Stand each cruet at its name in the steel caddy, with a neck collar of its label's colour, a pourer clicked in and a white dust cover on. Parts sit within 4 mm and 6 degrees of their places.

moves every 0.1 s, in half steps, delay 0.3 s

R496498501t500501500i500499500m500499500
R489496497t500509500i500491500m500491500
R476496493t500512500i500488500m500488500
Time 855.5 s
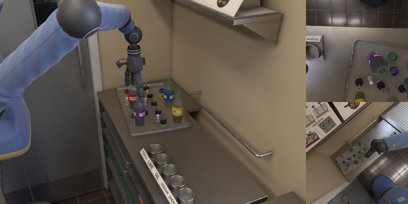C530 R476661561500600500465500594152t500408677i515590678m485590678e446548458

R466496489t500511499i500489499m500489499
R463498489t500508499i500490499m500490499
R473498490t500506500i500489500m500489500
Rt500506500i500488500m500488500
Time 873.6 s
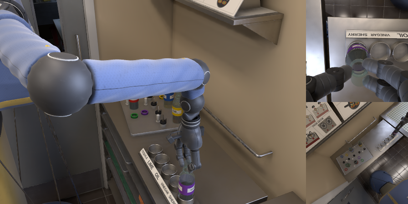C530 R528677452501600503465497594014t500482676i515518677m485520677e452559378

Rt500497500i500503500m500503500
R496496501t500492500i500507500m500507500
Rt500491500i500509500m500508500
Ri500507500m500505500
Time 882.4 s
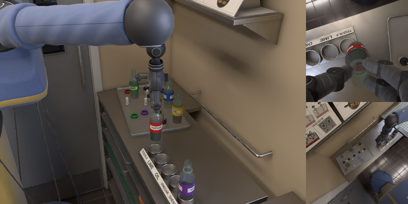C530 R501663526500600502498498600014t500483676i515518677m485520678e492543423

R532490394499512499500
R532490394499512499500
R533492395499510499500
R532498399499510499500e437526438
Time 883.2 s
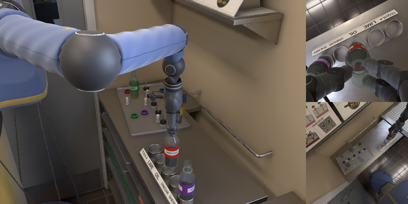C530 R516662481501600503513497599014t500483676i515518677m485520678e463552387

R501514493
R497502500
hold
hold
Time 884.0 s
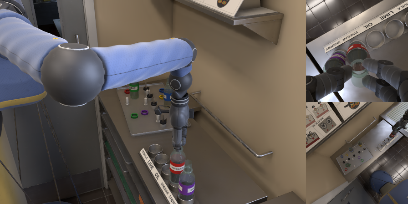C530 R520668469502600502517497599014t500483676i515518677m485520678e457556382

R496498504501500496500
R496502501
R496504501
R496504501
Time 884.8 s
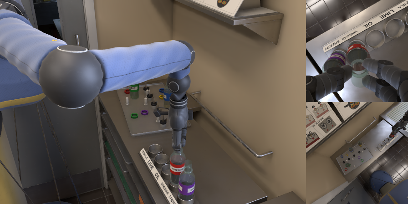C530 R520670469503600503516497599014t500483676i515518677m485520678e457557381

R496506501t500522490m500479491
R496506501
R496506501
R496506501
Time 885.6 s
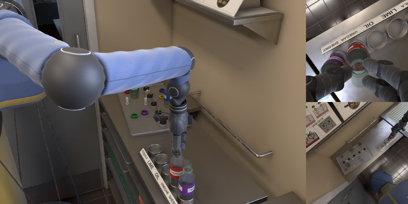C530 R520675469503600503516496599014t500483676i515518677m485520678e458558382

R496506501
R496504501
hold
R499498501
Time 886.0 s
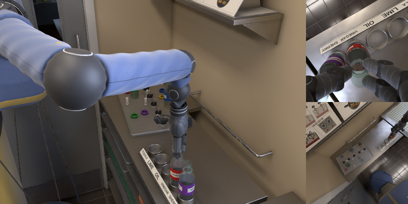C530 R521677469503600503516496599014t500483676i515518677m485520678e458559382

hold
hold
R496496501
hold
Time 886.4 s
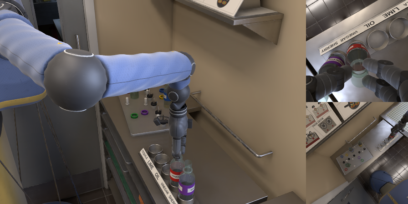C530 R520678469503600503516496599014t500483676i515518677m485520678e458559382

hold
Rt500511496i500491497m500489496
Rt500501500i500499500m500499500
Rt500499500i500501500m500501500
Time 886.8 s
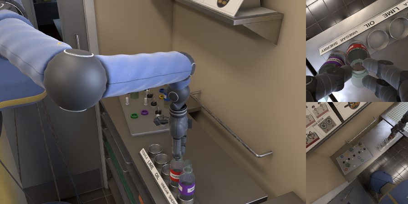C530 R520678469503600503516496599014t500483676i515518677m485520678e458559382

Rt500498500i500503500m500502500
Rt500497499i500503499m500503499
Rt500491500i500508500m500507500
Rt500490500i500510500m500509499
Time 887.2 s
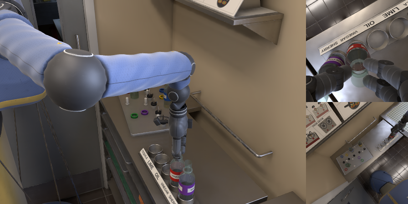C530 R520678469503600503516496599017t500481676i515520678m485521679e458559382

Ri500506501m500506500
Ri500502500m500502500
R497488503m500499500
R497466503e496490499
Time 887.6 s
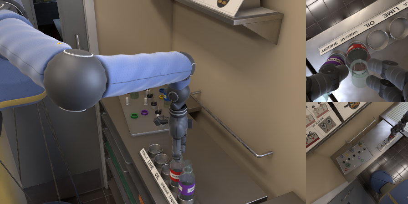C530 R520678469503600503516496599032t500473676i515527678m485528678e458559382

R499448513500502500500e497484497
R497444540501504499500e513480513
R500456571503506497500
R505474598504508496500
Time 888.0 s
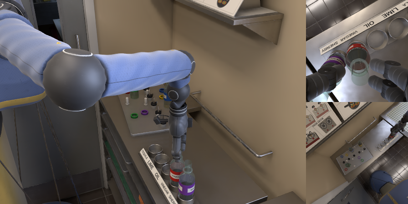C530 R521676469504600503516496599037t500470676i515529678m485529678e458558382

R505488612506510497500
R503496619507510496500e565484565
R505496615507510496500e560482562
R503496613508510494500
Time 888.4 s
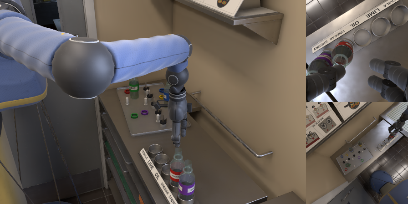C530 R521667481506600505520494598037t500470676i515529678m485529678e464553387

R503496616508510494500
R503496616508510494500
R503498616507510496500e557494579
R505496615507510496500e553492580
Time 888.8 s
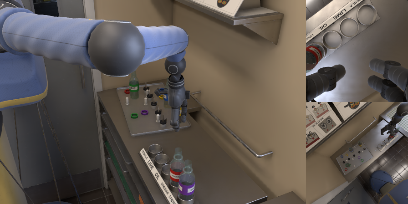C530 R523667506509599509528489596037t500470676i515529678m485529678e478549402

R505496615508508494500e547496578
R502496612508508494500e543502576
R502496615508510494500e543502582
R503496616507510496500
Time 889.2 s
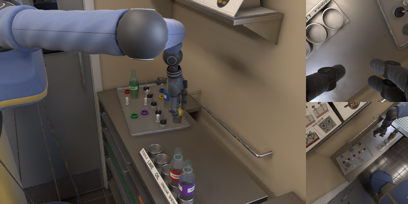C530 R524667530513598512534484593037t500470676i515529678m485529678e491547420

R505496617507510496500
R503496616508508494500e533506586
R502498612508508494500
R503496602508508494500
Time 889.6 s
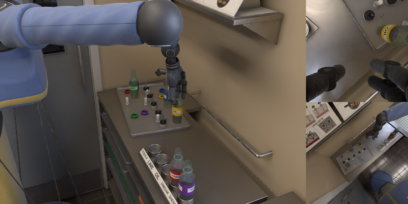C530 R526667554517597516540479589037t500470676i515529678m485529678e501547439

R502496586507508496500
R502496566e513506552
R499498547
R499496524
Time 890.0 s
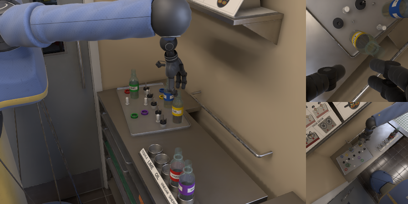C530 R527667577521596519545473585037t500470676i515529678m485529678e508548459

hold
hold
hold
R496510504
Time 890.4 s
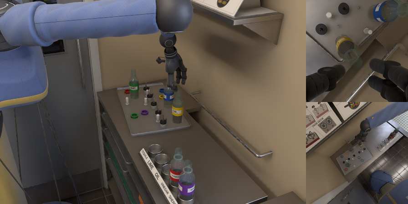C530 R528667588522595520546472584037t500470676i515529678m485529678e510548468

R497522506
R497532506
R497534503t500503500i500496500m500496500
R496534501t500504500
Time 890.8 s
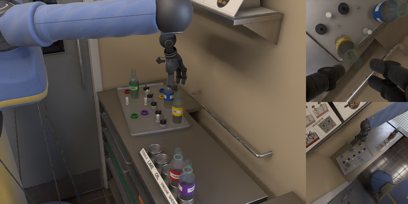C530 R528668588522595521546471584037t500470676i515529678m485529678e510549468

R497528500t500504500i500496500m500496500e501518499
R497520500t500504500i500496500m500496500
R497514503t500504500i500496500m500496500
R497506503t500504500i500496500m500501500
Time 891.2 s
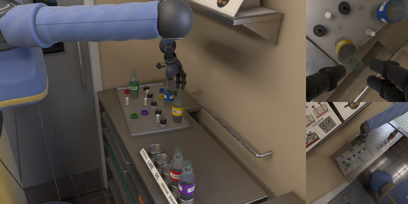C530 R528675588522595521546471584032t500472676i515526678m485526678e511554469

Rt500504500i500496500
Rt500504500i500496500
Rt500504500i500495500
Rt500499500i500499500
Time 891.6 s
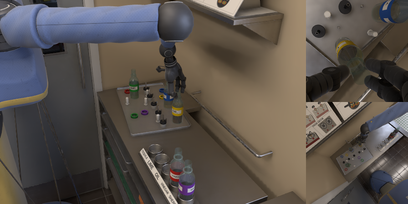C530 R528679588522595521546471584023t500477676i515522678m485523678e511555470

Rt500506497i500494497m500494498
Rt500514494i500488495m500487496
Rt500521491i500483494m500483495
Rt500515494i500488496m500489497
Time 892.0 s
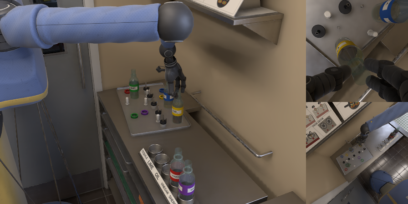C530 R528679588522595521546471584021t500480676i515520679m485526678e511555470

Rt500504498i500497499m500498499
Rt500498500i500501500m500502500
Rt500497500i500503500m500503500
Rt500496500i500504500m500504500
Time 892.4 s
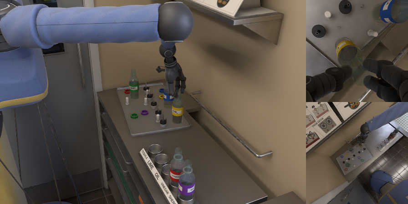C530 R528679588522595521546471584016t500482675i515518678m485522677e511555470

Rt500495500i500505500m500505500
Rt500493501i500508500m500506500
Rt500494501m500503501
Ri500504500m500500501
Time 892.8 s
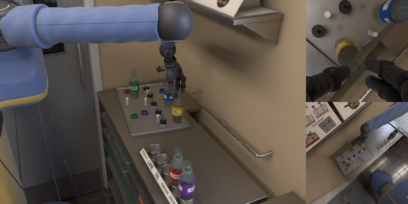C530 R528679588522595521546471584023t500478675i515522678m485525677e511555470

Rt500498500
Rt500498500
Rt500499500
hold
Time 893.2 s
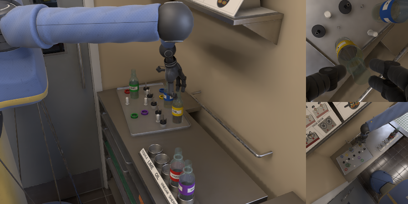C530 R528679588522595521546471584036t500471676i515529678m485530678e511555470

hold
R497494500
R497482500
R496468501
R497456503
R497452503e497474497
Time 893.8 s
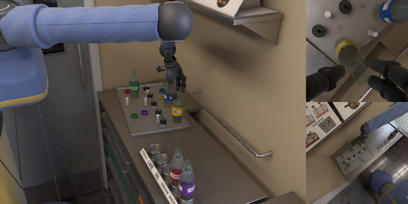C530 R528678588522595521546471584037t500470676i515529678m485529678e511555470

R497456503e497476497
R496466501e497482494
R496482501
R499490501
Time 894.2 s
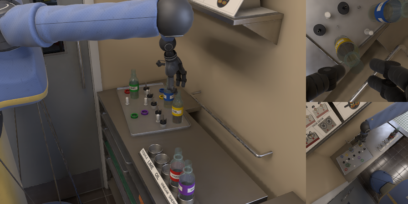C530 R528670588522595521546471584037t500470676i515529678m485529678e510551469

hold
hold
R496510501
R496522501
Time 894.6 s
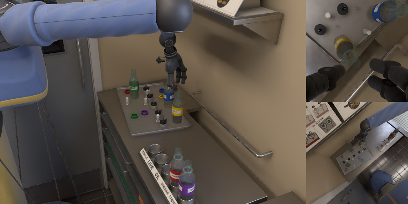C530 R528667588522595521546471584037t500470676i515529678m485529678e510548468

R496534501
R499536501t500504500i500496500m500495500
R499536501
R499528501t500504500i500496500m500495500
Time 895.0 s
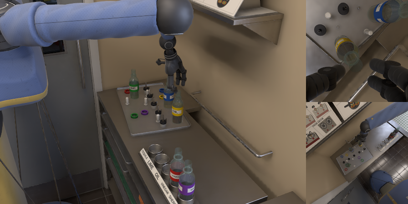C530 R528670588522595521546471584037t500470676i515529678m485529678e510550469

R496520501t500504500i500496500m500495500e501514501
R496514501t500504500i500496500m500495500e501508504
R497506503t500504500i500496500m500494500
Rt500504500i500496500m500500499
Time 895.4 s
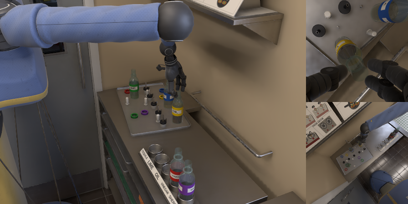C530 R528678588522595521546471584028t500474676i515525678m485524678e511555470

Rt500501500i500496500
Rt500499500i500499500
Rt500508497i500494498m500491498
Rt500516494i500489496m500485496
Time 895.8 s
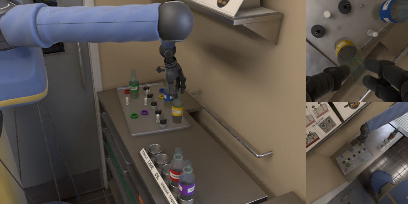C530 R528679589522595521546471584020t500478676i515521678m485521678e511555470

hold
Rt500516494i500488496m500487496
R497494500t500516493i500488495m500487495
R496476496t500517493i500487495m500486495
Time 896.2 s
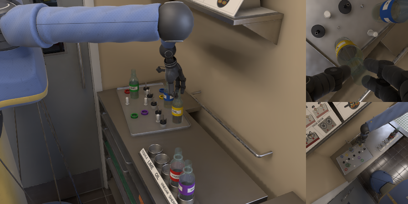C530 R528679588522595521546471584016t500480676i515519678m485518678e511555470

R494454489t500518492i500486494m500485494
R491442463500500500500t500521491i500484494m500483494
R486444435499500501500t500523489i500483493m500482493e481470431
R484454408496500501500e476474414
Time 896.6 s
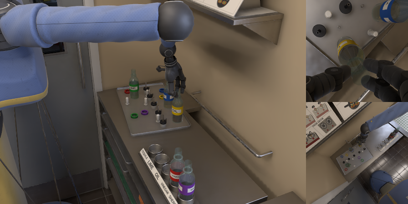C530 R528677588522595521546471584015t500480676i515519677m485518677e511555470

R481468397e470484403
R480478393e464494394
R481484391497500503500e460498396
R481484391e454498396
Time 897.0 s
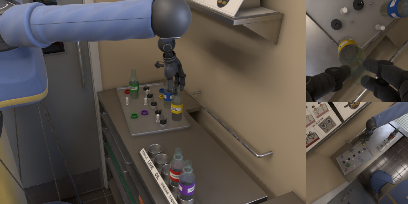C530 R525667573522596520546472584015t500480676i515518677m485517677e507548456

R480486393496500501500
R480486393496502501500
R481488391
R481490391496500501500e436510400
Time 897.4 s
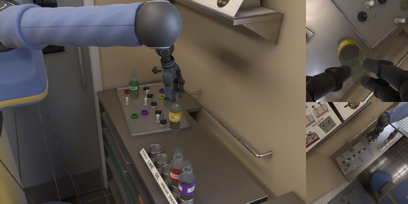C530 R522664549521596519546474585015t500480676i515518677m485517677e499547434

R480492390496500501500e432510404
R480496393496500501500e427516406
R480500393497500503500e422524408
R481504391497500503500e416532408
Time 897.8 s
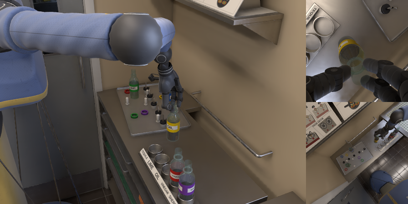C530 R519663526520597516547476585015t500480676i515518677m485517677e486549412

R483508395496500501500e418532416
R483514407496500501500e423530427
R484514422e433526442
R488510443
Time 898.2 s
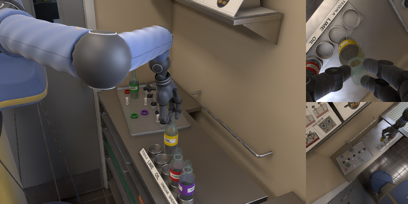C530 R515664503519597515547478585015t500480676i515518677m485517677e470553393

R491508460
R494504480
hold
hold
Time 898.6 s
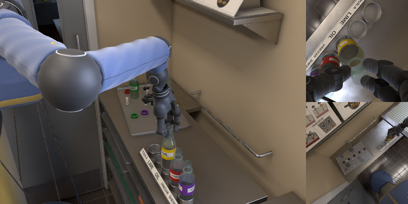C530 R513667488518597514547479586015t500480676i515518677m485517677e456558381

hold
hold
R499496501499500499500
R500496503497500497500
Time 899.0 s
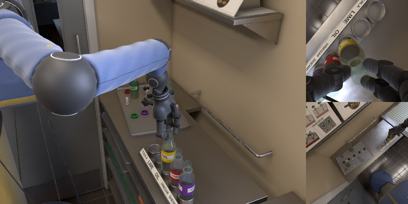C530 R513668486518597513547479586015t500480676i515518677m485517677e454559379

R500500503
R499502501
R497504500
R496506501
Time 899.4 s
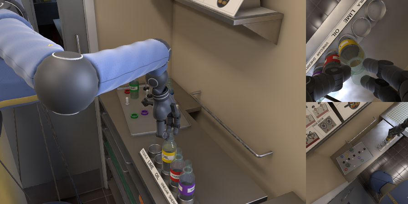C530 R513668486519597512547480586015t500480676i515518677m485517677e455559379

R496506501
R496506501
R497506503
R497508503
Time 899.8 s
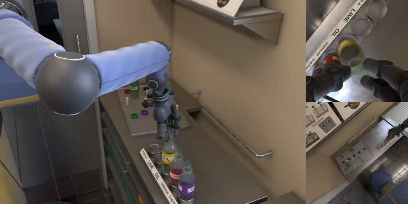C530 R513670486519597512547480586015t500480676i515518677m485517677e455559380

R497510500
R497496500
hold
hold
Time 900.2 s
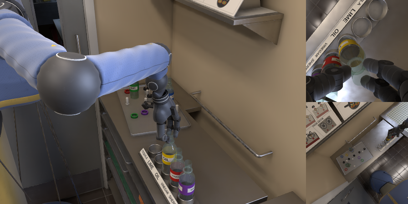C530 R513672486520597512547480586014t500481675i515519677m485517677e456560380

hold
hold
hold
hold
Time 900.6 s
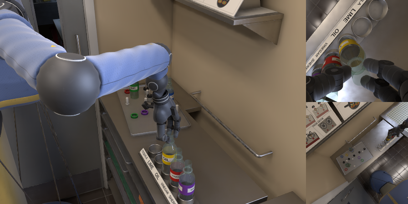C530 R513672486519597512547480586014t500481675i515519677m485517677e455560380

R497498500
R497502500
R497506500
R497510500
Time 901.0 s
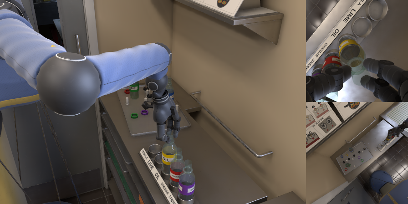C530 R513672486519597512547480586014t500481675i515519677m485517677e455560380

R497514500
R497496500500500500500
hold
hold
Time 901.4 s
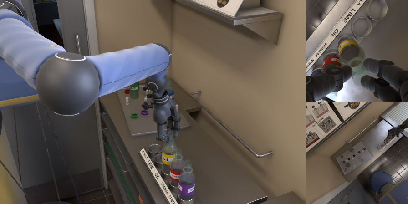C530 R513672486520597513547479586014t500482675i515519677m485517677e455560380

hold
hold
hold
hold
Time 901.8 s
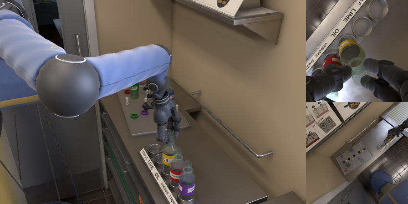C530 R514673486519597513547479586014t500482675i515519677m485517677e455561380

R497498500
R497502500
R497504500
R499506501
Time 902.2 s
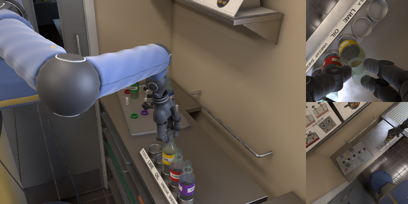C530 R513672486519597513547479586014t500482675i515519677m485517677e455560380

R496506501
R496506501
R496506501
R499506501
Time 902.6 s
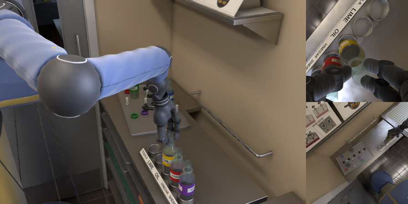C530 R514674486519597513547479586014t500482675i515519677m485517677e455561380

R499506501
R496504501
R496502501
R496500501
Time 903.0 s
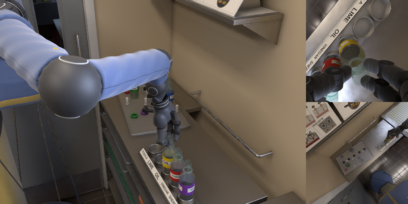C530 R514677486519597513547479586014t500482675i515519677m485517677e456562380

hold
hold
Rt500517493i500487496m500487495
Rt500506498i500495499m500495499
